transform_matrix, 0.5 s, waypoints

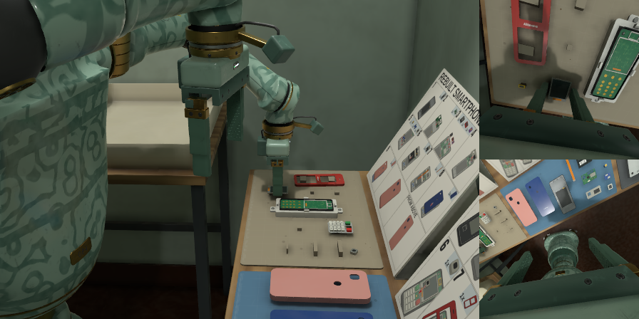R 432 -57 309, 0 0 -100, 0 -100 0, 110. L 377 438 20, 0 0 -100, 23 -97 0, 43. Base. Camera 674 -682 575, -30 87 -39, 95 32 -2
right matrix: 1.000 0.001 -0.001 0.432 0.001 -1.000 0.000 -0.057 -0.001 0.000 -1.000 0.309; gripper: 0.110
left matrix: 0.973 0.230 -0.002 0.377 0.230 -0.973 0.001 0.438 -0.002 -0.001 -1.000 0.020; gripper: 0.043
base: 0.000 0.000 0.000

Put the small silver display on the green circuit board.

right matrix: 1.000 0.001 -0.001 0.432 0.001 -1.000 0.000 -0.058 -0.001 0.000 -1.000 0.308
left matrix: 0.972 0.234 -0.005 0.376 0.234 -0.972 0.013 0.438 -0.002 -0.014 -1.000 0.020; gripper: 0.036
